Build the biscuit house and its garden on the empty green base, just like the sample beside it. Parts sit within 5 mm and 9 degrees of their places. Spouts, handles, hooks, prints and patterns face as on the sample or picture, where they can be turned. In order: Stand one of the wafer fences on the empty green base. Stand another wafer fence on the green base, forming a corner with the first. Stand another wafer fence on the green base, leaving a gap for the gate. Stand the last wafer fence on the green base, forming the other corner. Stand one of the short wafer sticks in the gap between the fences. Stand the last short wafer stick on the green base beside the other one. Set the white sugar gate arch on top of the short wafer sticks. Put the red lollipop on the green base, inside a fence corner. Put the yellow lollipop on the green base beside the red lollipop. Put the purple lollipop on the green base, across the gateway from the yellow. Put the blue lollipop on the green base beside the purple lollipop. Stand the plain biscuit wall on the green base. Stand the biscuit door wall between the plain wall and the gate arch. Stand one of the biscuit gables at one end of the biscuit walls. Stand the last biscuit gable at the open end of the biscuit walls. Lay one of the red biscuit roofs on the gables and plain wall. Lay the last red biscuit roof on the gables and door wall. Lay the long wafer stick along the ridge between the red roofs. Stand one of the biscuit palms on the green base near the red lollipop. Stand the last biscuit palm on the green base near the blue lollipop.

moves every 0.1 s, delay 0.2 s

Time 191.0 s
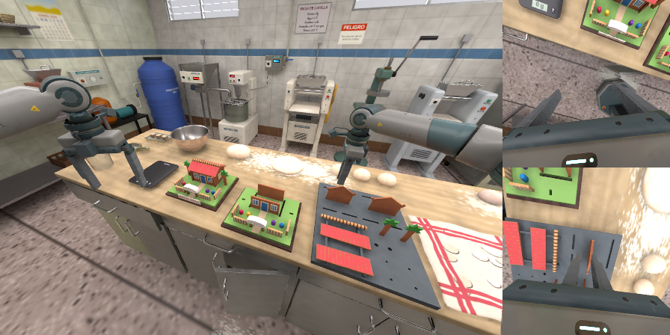C535 R597613383500600499538501593024e639545309 L400588349500600500600500508128e352539281

R503503500
hold
R500499499
hold
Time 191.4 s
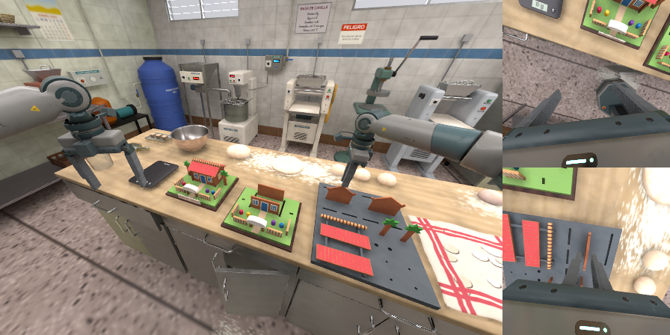C535 R602617384499600500538500593024e640547307 L400588349500600500600500508128e352539281

hold
hold
hold
R498499498
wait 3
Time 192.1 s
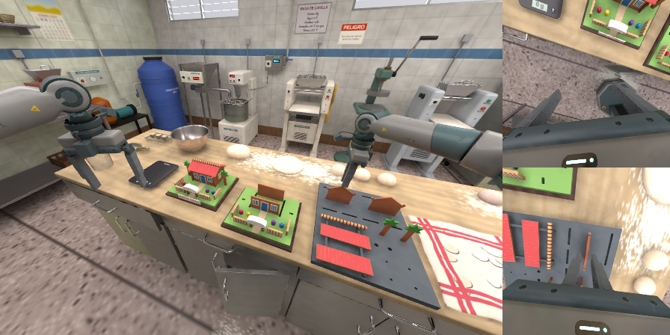C535 R602617384500600500538500593024e640547307 L400588349500600500600500508128e352539281

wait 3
R500504500
R501510500
R501518500
R501522499
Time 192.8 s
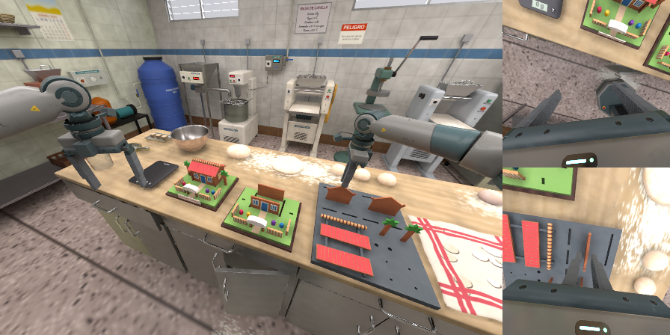C535 R602617384500600500538500593024e640547308 L400588349500600500600500508128e352539281

R500521499
R500515499
R500509499
hold
